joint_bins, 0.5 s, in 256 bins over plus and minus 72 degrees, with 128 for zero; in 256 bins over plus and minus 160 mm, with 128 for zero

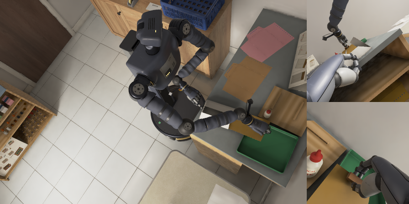R joints 68 8 -88 57 24 -49 70, 726 -3 878, 24 1 -97, 97 8 24, 15, tips 16 32 124, 24 62 125, 6 61 125, -10 43 56, -22 42 50. L joints 21 24 -111 109 -60 -91 101, 274 -8 775, 56 -13 -82, -80 19 -57, 0, tips 32 -78 95, 29 -110 121, 6 -40 64, -10 -37 59, -22 -37 55. Torso joints 741. Base. Camera 717 -478 2454, -40 18 -90, 81 53 -25

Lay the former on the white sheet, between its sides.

127 133 128 137 131 122 129 1 128 128 128 128 128 128 128 128 128 128 128 128 128 128 128 128 128 128 128 128 128 128 0 128 128 128 128 128 128 128 128 128 128 128 128 128 128 128 128 128 128 128
